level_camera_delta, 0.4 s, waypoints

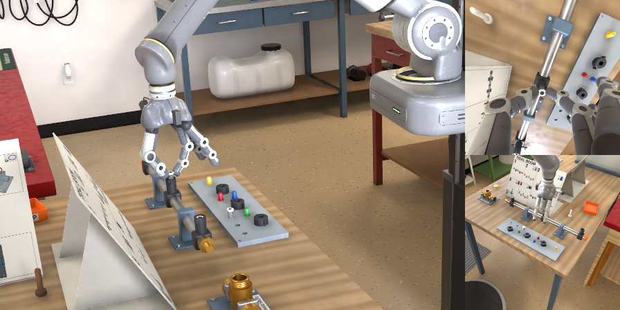R -189 601 1717, 0 100 0, 83 0 56, 12, tips 0 -19 176, 30 107 171, 0 16 178, -30 106 171. Base. Camera 735, -2 32 95, 100 7 0

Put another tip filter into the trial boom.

R500504500500500500488t500503499i500500500m500493498r500500500 B500500500
